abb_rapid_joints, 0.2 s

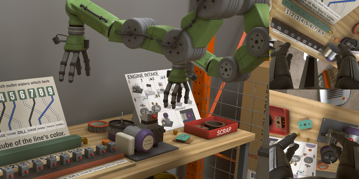R joints 28 -36 71 72 129 135 19, 377 -356 184, 1 -1 -100, 13 99 -1, 94, tips 19 -55 146, 18 55 147, -18 55 147, -18 -55 147. L joints -15 34 50 25 125 141 -122, 628 51 329, 0 0 -100, 14 -99 0, 126, tips 18 74 147, 18 -74 147, -18 -74 147, -18 74 147. Torso joints 848. Base. Camera -260 1416 635, 42 -88 -21, -90 -44 5
T_ROB_R: MoveAbsJ [28.1,-35.6,70.9,71.9,129.1,135.5,18.7], vmax, fine, tool0;
T_ROB_R: g_MoveTo 94.3;
T_ROB_R: Set_thumb [18.9,-55.4,146.1];
T_ROB_R: Set_index [18.4,54.9,146.5];
T_ROB_R: Set_middle [-18.4,55.3,146.6];
T_ROB_R: Set_ring [-18.4,-55.0,146.6];
T_ROB_L: MoveAbsJ [-15.1,33.9,50.4,25.5,125.0,141.1,-121.7], vmax, fine, tool0;
T_ROB_L: g_MoveTo 126.1;
T_ROB_L: Set_thumb [18.4,74.0,146.6];
T_ROB_L: Set_index [18.4,-74.1,146.5];
T_ROB_L: Set_middle [-18.4,-74.1,146.5];
T_ROB_L: Set_ring [-18.4,74.1,146.5];
Set_torso [847.5];
Set_base [0.0,0.0,0.0];

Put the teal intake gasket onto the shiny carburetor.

T_ROB_R: MoveAbsJ [34.0,-31.9,62.7,70.5,135.8,125.5,15.8], vmax, fine, tool0;
T_ROB_R: g_MoveTo 94.8;
T_ROB_R: Set_thumb [18.8,-55.6,146.1];
T_ROB_R: Set_middle [-18.4,55.7,146.6];
T_ROB_R: Set_ring [-18.4,-55.8,146.4];
T_ROB_L: MoveAbsJ [-15.1,33.8,50.5,25.5,124.9,141.2,-121.7], vmax, fine, tool0;
